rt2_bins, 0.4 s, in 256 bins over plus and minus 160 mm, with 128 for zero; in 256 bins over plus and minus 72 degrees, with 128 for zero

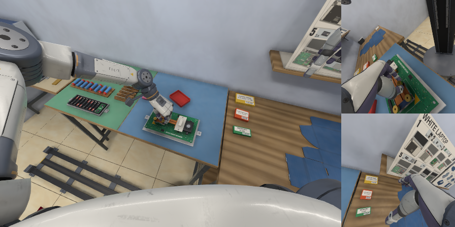R 411 -449 367, 0 0 -100, 62 -79 0, 96, tips 15 -12 123, 21 106 124, 4 106 125, -13 107 122, -28 104 102. L 456 0 61, 0 1 -100, 59 81 0, 4, tips 14 -33 124, 16 -58 125, 7 -45 64, -10 -43 57, -22 -41 52. Base. Head -5 54. Camera 123 -6 574, 59 -5 -81, -9 -100 0

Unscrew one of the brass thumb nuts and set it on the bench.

0 128 128 128 128 128 128 0 128 128 128 128 128 128 128 128 128 128 128 128 128 128 128 128 127 129 128 128 195 255 129 127 128 128 128 128 128 127 128 128 128 128 128 127 128 128 128 128 128 128
